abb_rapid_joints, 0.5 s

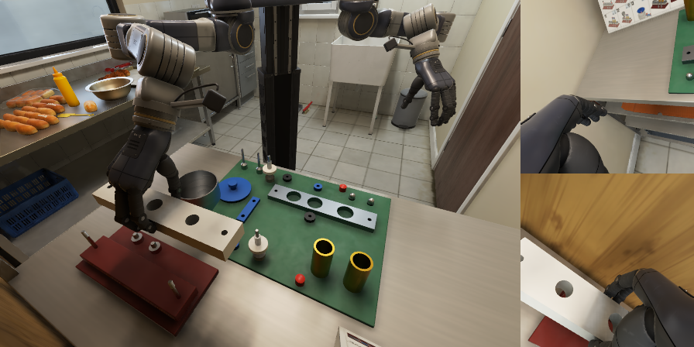R joints 60 97 -91 76 64 -72 63, 590 -446 1035, 0 0 -100, 74 -67 0, 48, tips 15 16 125, 24 79 125, 6 79 125, -10 42 56, -22 42 51. L joints 79 83 -84 131 60 -76 52, 403 248 1012, 0 0 -100, -100 0 0, 96, tips 15 12 123, 21 -106 124, 4 -106 125, -13 -107 122, -28 -104 102. Torso joints 590. Base. Camera 898 -341 1321, -76 17 -63, 26 96 -6
T_ROB_R: MoveAbsJ [60.5,96.6,-91.3,75.9,64.3,-71.5,62.9], vmax, fine, tool0;
T_ROB_R: g_MoveTo 48.4;
T_ROB_R: Set_thumb [14.9,15.5,124.6];
T_ROB_R: Set_index [23.7,78.9,125.4];
T_ROB_R: Set_middle [5.8,79.0,125.4];
T_ROB_R: Set_ring [-9.8,41.9,56.1];
T_ROB_R: Set_little [-21.9,42.0,50.6];
T_ROB_L: MoveAbsJ [79.0,82.8,-83.6,130.7,59.8,-76.2,52.1], vmax, fine, tool0;
T_ROB_L: g_MoveTo 96.0;
T_ROB_L: Set_thumb [15.1,12.0,123.1];
T_ROB_L: Set_index [21.1,-105.7,124.2];
T_ROB_L: Set_middle [4.0,-106.2,125.3];
T_ROB_L: Set_ring [-12.5,-106.9,121.5];
T_ROB_L: Set_little [-28.1,-104.4,102.2];
Set_torso [589.8];
Set_base [0.0,0.0,0.0];

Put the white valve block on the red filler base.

T_ROB_R: MoveAbsJ [64.1,92.7,-90.3,63.0,66.3,-63.7,47.2], vmax, fine, tool0;
T_ROB_R: g_MoveTo 33.4;
T_ROB_R: Set_thumb [16.2,39.8,119.5];
T_ROB_R: Set_index [22.8,67.0,123.5];
T_ROB_R: Set_middle [5.4,66.0,122.2];
T_ROB_R: Set_ring [-10.6,41.7,56.5];
T_ROB_R: Set_little [-21.6,42.0,50.5];
T_ROB_L: MoveAbsJ [79.2,82.6,-83.8,130.7,59.6,-76.1,52.0], vmax, fine, tool0;
Set_torso [590.8];
Set_base [0.0,0.2,0.0];
